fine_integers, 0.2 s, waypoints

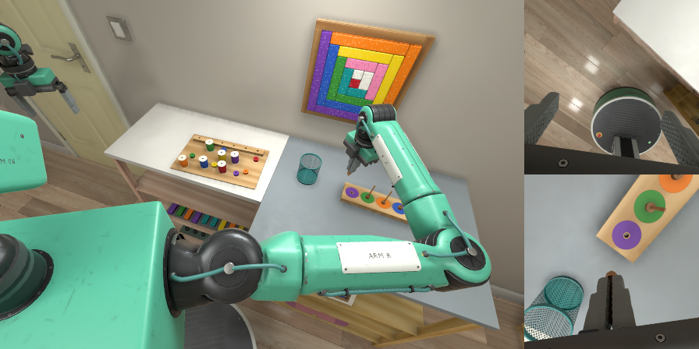R 390 -671 146, 1 1 -100, -97 -25 -1, 3. L 637 237 296, 0 0 -100, 0 -100 0, 110. Base. Camera -77 -271 753, 62 -13 -77, -17 -98 2
39034,-67122,14576,-24701,19192,-30,337,63675,23741,29609,-31411,-7,30,11000,0,0,0

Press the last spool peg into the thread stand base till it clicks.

37129,-69876,10736,-24775,19250,-82,13,63684,23774,29597,-31417,-7,16,11000,5,0,3
